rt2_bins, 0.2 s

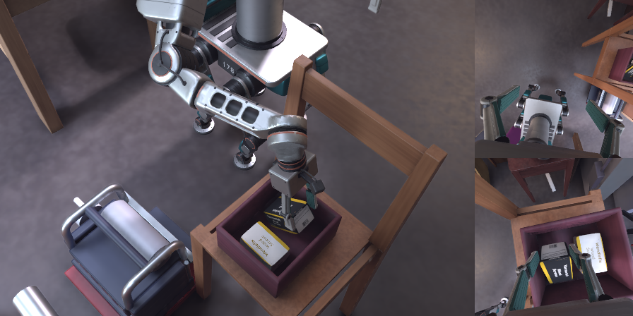R 656 -490 680, 28 1 -96, 4 -100 0, 72. L 495 -20 976, 0 0 -100, 0 -100 0, 144. Camera 965 -998 1765, -41 39 -83, 69 72 0

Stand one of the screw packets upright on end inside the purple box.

0 126 128 129 129 121 128 137 128 128 128 128 128 128 0
